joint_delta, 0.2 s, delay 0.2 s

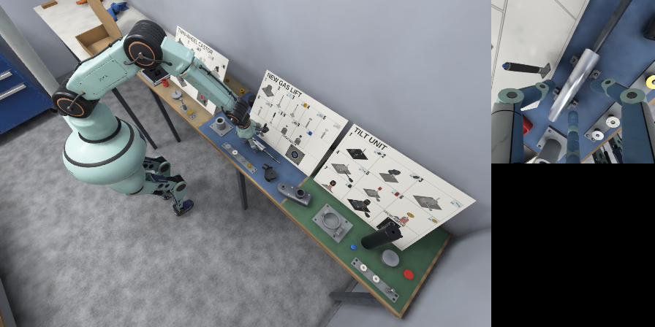R joints 46 50 86 32 31 109, 438 -421 61, 27 -1 -96, -96 2 -27, 60, tips 0 -38 147, 33 19 146, -33 19 146. Torso joints 284. Base. Camera 8 -881 936, 31 38 -87, 72 -69 -4

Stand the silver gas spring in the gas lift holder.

R494542476502489499501t500500500i500500500m500500500 B500500500
